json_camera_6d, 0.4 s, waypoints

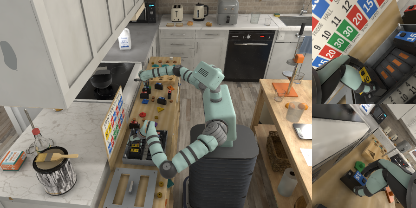R -84 -147 2113, 4 81 58, 20 -58 79, 38, tips 13 14 104, 18 63 105, 4 66 105. L -130 268 1513, 4 83 56, 99 4 -12, 43, tips 12 -11 105, 18 -66 106, 3 -67 105. Base. Camera 2012, -4 -81 -58
{"right": {"position": [-0.084, -0.147, 2.113], "rotation": [-0.979, -0.085, 0.187, 0.201, -0.580, 0.789], "gripper": 0.038, "thumb": [0.013, 0.014, 0.104], "index": [0.018, 0.063, 0.105], "middle": [0.004, 0.066, 0.105]}, "left": {"position": [-0.130, 0.268, 1.513], "rotation": [0.125, -0.563, 0.817, 0.991, 0.040, -0.124], "gripper": 0.043, "thumb": [0.012, -0.011, 0.105], "index": [0.018, -0.066, 0.106], "middle": [0.003, -0.067, 0.105]}, "base": [0.000, 0.000, 0.000]}

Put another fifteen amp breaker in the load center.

{"right": {"position": [-0.084, -0.137, 2.121], "rotation": [-0.979, -0.085, 0.187, 0.201, -0.580, 0.789], "gripper": 0.026, "thumb": [0.013, 0.020, 0.104], "index": [0.018, 0.056, 0.105], "middle": [0.004, 0.059, 0.105]}, "left": {"position": [-0.130, 0.269, 1.514], "rotation": [0.125, -0.563, 0.817, 0.991, 0.041, -0.124], "gripper": 0.028, "thumb": [0.014, -0.032, 0.101], "index": [0.017, -0.052, 0.103], "middle": [0.003, -0.059, 0.104]}, "base": [0.000, 0.000, 0.000]}
